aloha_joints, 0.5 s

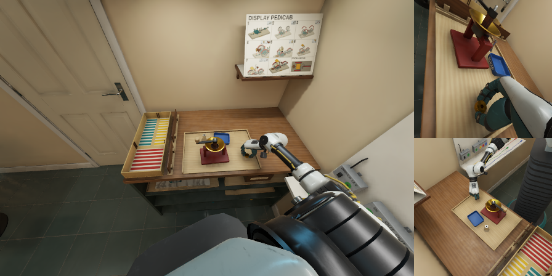R joints -3 48 86 71 -54 -40, 407 -463 851, 0 0 -100, 88 47 0, 21, tips 14 29 124, 24 64 125, 6 65 125, -10 43 56, -22 42 51. Torso joints 450. Camera 62 -39 1551, 61 -27 -74, -41 -91 0
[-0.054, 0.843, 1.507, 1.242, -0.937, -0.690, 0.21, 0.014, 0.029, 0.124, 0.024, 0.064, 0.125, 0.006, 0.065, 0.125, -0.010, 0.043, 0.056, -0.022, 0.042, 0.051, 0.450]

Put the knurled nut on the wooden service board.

[-0.049, 0.831, 1.494, 1.235, -0.938, -0.704, 0.37, 0.015, 0.021, 0.124, 0.024, 0.073, 0.125, 0.006, 0.074, 0.125, -0.010, 0.041, 0.060, -0.022, 0.040, 0.055, 0.450]
